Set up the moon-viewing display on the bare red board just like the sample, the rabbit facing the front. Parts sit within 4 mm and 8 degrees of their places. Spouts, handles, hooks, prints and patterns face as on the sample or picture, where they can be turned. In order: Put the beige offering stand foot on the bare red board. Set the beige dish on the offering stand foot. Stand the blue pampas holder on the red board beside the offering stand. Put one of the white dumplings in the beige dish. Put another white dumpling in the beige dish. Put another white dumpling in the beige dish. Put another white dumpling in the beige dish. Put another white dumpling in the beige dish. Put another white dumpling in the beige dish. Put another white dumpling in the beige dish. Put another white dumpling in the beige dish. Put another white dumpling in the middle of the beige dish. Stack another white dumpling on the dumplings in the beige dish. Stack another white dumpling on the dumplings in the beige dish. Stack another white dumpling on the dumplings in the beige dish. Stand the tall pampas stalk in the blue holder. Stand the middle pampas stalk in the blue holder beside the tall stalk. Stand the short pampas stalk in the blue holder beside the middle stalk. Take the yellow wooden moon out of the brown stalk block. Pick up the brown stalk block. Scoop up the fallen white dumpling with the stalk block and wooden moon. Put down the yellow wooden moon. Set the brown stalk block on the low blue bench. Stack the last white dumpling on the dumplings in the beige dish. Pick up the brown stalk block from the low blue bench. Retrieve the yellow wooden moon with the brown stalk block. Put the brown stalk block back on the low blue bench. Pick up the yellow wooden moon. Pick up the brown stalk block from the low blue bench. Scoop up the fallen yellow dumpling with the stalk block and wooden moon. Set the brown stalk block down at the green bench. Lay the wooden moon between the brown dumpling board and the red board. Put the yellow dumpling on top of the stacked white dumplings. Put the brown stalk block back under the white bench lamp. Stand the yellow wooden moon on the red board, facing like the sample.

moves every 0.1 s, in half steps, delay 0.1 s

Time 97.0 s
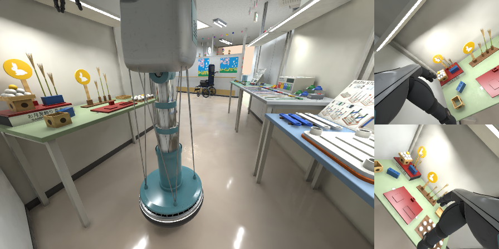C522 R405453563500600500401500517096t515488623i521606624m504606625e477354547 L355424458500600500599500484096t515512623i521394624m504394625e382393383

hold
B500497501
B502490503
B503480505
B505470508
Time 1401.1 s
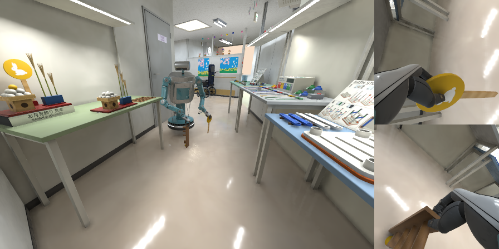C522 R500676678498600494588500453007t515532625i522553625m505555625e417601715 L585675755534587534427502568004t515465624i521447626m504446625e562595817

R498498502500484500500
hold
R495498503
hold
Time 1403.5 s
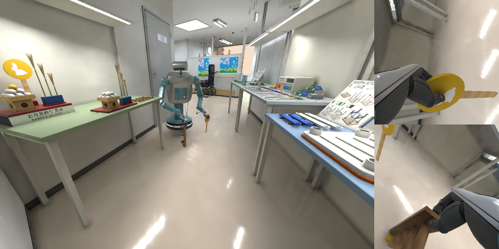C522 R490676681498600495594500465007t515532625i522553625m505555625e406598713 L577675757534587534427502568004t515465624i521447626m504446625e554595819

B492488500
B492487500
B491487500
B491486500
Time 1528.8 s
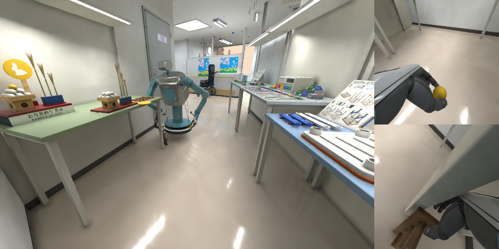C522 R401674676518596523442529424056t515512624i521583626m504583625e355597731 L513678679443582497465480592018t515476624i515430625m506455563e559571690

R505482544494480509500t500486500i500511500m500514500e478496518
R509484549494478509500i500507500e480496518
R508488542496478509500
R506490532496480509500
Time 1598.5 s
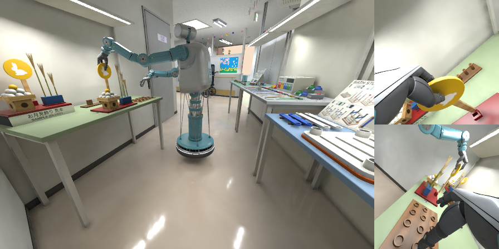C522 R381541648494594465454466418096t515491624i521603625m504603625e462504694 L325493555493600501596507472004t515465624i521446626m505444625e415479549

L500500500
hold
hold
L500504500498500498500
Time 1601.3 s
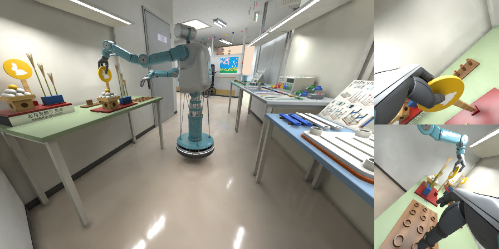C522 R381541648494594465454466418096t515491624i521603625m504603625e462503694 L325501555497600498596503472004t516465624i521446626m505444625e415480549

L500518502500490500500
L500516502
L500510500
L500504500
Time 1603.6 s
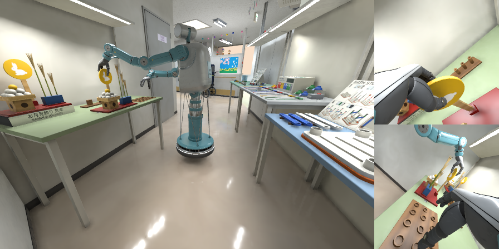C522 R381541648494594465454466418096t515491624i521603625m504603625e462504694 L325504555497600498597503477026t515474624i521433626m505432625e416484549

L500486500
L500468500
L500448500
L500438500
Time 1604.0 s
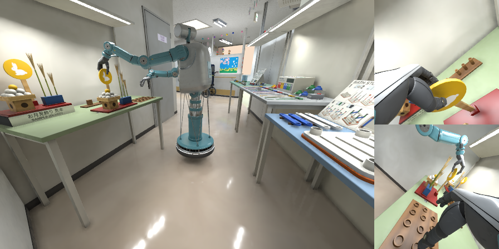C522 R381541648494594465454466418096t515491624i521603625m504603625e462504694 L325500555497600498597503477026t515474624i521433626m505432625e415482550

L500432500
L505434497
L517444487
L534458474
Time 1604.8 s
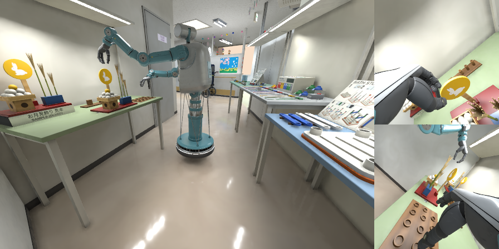C522 R381541648494594465454466418096t515491624i521603625m504603625e462504694 L338480546496600497597503477026t515474624i521433626m505432625e415477544

L582488447
L586496448e534536444
L589506451e548534426
L591512453e562530413
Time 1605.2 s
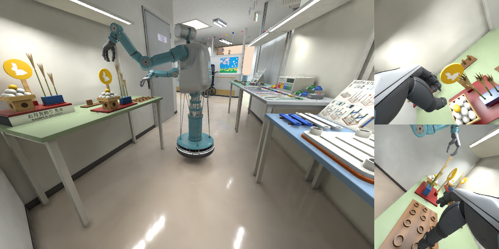C522 R381541648494594465454466418096t515491624i521603625m504603625e462504694 L355478535496600497597504477026t515474624i521433626m505432625e421485533

L593516455e574524407
L592516457e581518410
R500500500 L592516457e586512419
L592516457e587512434
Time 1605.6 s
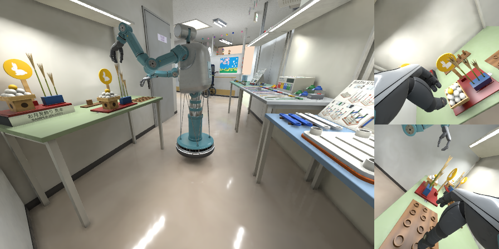C522 R381541648494594465454466418096t515491624i521603625m504603625e462504694 L375481526496600497597503477026t515474624i521433626m505432625e436491515

L590516459e582516449
L583514462e571518463
L563510470e554512474
R500500500 L543506480e538506483
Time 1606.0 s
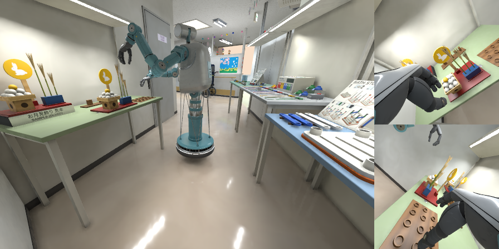C522 R381541648494594465454466418096t515491624i521603625m504603625e462504694 L393484517496600497597504477026t515474624i521433626m505432625e453495504

L520504490
hold
hold
L500500500
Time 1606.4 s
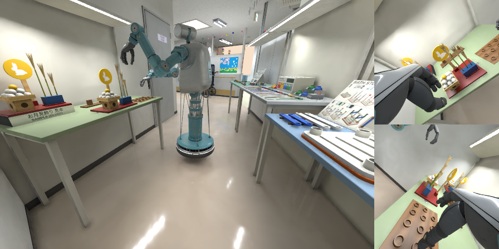C522 R381540648494594465454466418096t515491624i521603625m504603625e462504694 L396484516496600498597503477026t515474624i521433626m505432625e458496502

R500500498
R504500489500504500500
R511500474500510500500
R520502451500522500500
R528502430500530500500
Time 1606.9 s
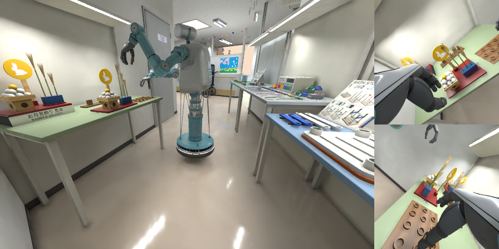C522 R382541645493594466451467420096t515491624i521603625m504603625e464507694 L396484516497600498597503477026t515474624i521433626m505432625e458496502

R535502417500534500500
R536502411500536500500
R534500411500536500500
R534500413500536500500e526530460
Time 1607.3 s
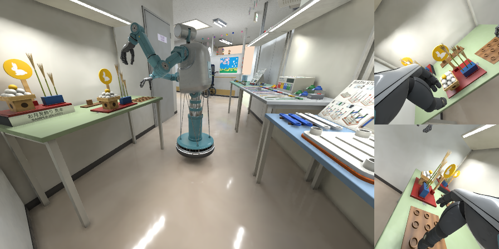C522 R388541629485594469433467433096t515491624i521603625m504603625e473518691 L397484516497600498597503477026t515474624i521433626m505432625e458496502

R533500415498536500500e518520463
R530500420498534500500e512514460
R522500439500526500500e505506466
R514500462500518502500e500500482
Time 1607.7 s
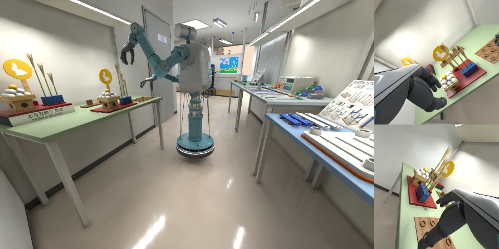C522 R395541611478594473418467453096t515491624i521603625m504603625e478523682 L397484516497600498597503477026t515474624i521433626m505432625e458496502

R507500483
hold
hold
hold
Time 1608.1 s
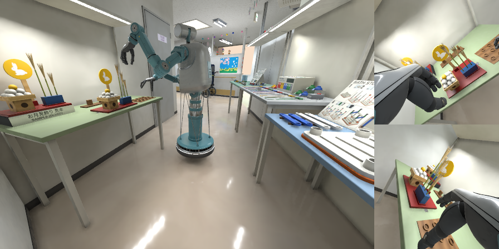C522 R397541606475593475415466459096t515491624i521603625m504603625e478523680 L397484516497600498597503477026t515474624i521433626m505432625e458496502

Lt500505501i500494500m500494500
Lt500511501i500489500m500489500
Lt500516500i500484500m500484500
Lt500513500m500488500
hold
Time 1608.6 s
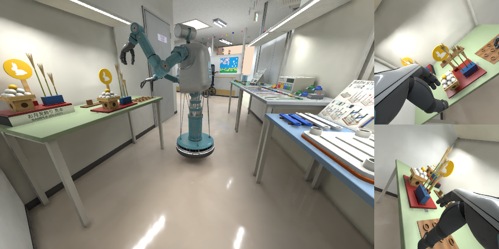C522 R397541606475593475415466459096t515491624i521603625m504603625e478523680 L397484516497600498597503477046t515484625i521422626m504422625e458496502

hold
hold
hold
hold
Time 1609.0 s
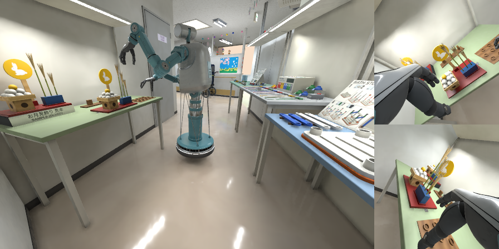C522 R397541606475593475415466459096t515491624i521603625m504603625e478523680 L397484516497600498597503477061t515492625i521416626m504415625e458496502

hold
hold
hold
hold
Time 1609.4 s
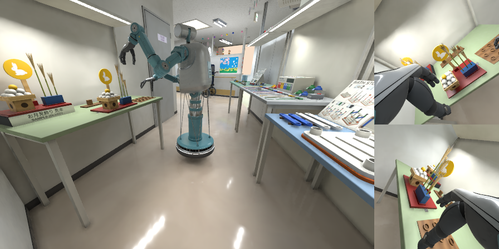C522 R397541606475593475415466459096t515491624i521603625m504603625e478523680 L397484516497600498597503477061t515492625i521416626m504415625e458496502

hold
hold
hold
hold
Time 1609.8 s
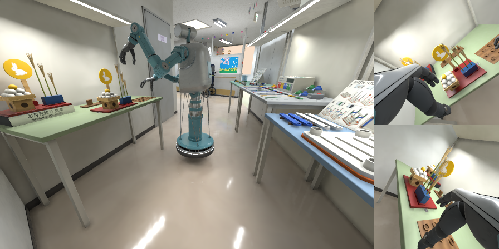C522 R397541606475593475415466459096t515491624i521603625m504603625e478523680 L397484516497600498597503477061t515492625i521416626m504415625e458496502

done
